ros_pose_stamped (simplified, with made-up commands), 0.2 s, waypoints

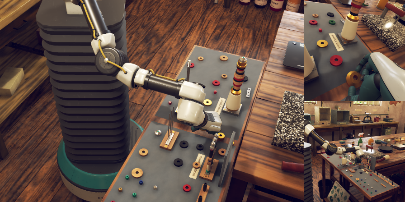R 456 -487 881, -10 31 -95, 95 31 0, 21, tips 16 21 107, 17 70 107, 6 44 70, -9 40 62, -21 40 56. Base. Camera 243 -1447 1895, 1 74 -67, 100 -1 1
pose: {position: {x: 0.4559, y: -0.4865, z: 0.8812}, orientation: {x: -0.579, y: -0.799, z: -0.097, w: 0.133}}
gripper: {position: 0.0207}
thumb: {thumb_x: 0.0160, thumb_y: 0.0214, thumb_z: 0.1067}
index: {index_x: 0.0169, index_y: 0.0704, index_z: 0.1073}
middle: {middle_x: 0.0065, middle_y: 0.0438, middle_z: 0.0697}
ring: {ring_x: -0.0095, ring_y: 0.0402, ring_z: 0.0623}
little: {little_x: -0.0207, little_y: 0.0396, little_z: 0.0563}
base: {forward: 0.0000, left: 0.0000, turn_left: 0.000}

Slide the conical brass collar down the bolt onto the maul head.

pose: {position: {x: 0.4502, y: -0.4742, z: 0.9398}, orientation: {x: -0.534, y: -0.829, z: -0.089, w: 0.138}}
gripper: {position: 0.0058}
thumb: {thumb_x: 0.0173, thumb_y: 0.0262, thumb_z: 0.1055}
index: {index_x: 0.0179, index_y: 0.0649, index_z: 0.1063}
middle: {middle_x: 0.0065, middle_y: 0.0438, middle_z: 0.0668}
ring: {ring_x: -0.0095, ring_y: 0.0402, ring_z: 0.0596}
little: {little_x: -0.0206, little_y: 0.0400, little_z: 0.0550}
base: {forward: 0.0000, left: 0.0001, turn_left: 0.000}
